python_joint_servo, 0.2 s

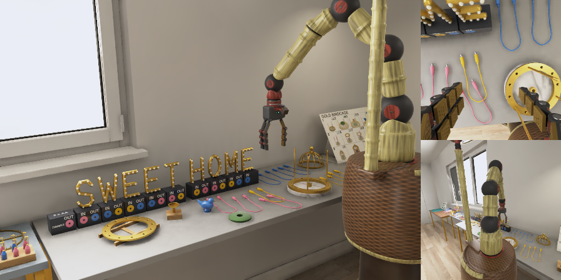R joints -27 10 23 107 -1 39 29, 476 225 226, 1 -1 -100, -1 -100 1, 93. Torso joints 244. Base. Camera -957 1353 671, 85 -47 -22, -49 -87 -3
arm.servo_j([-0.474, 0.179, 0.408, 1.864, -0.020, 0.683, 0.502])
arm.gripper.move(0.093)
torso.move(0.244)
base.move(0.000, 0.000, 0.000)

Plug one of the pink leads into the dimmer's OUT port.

arm.servo_j([-0.561, 0.264, 0.430, 1.801, -0.015, 0.623, 0.595])
arm.gripper.move(0.053)
